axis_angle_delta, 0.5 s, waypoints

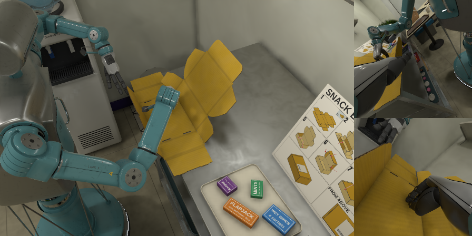R 546 29 866, 6 14 -99, 28 95 16, 0, tips 12 44 119, 24 48 125, 3 50 124. L 374 256 859, 2 -8 -100, -22 97 -8, 31, tips 55 -104 75, 27 -145 95, 4 -153 102. Base. Camera 357 -879 1788, 16 66 -73, 94 -32 -8

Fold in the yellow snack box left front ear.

right position: -0.1 -0.2 -1.4; rotation: -0.74 0.67 0.02 1.3; thumb: 0.0 -0.2 0.1; index: -0.1 0.0 0.0; middle: -0.1 0.4 0.2
left position: 5.5 0.0 3.0; rotation: 0.97 0.20 -0.16 12.2; gripper: 3.0; thumb: 0.0 0.0 0.0; index: 0.0 0.0 0.1; middle: 0.0 0.0 0.0
base: 0.0 0.0 0.0
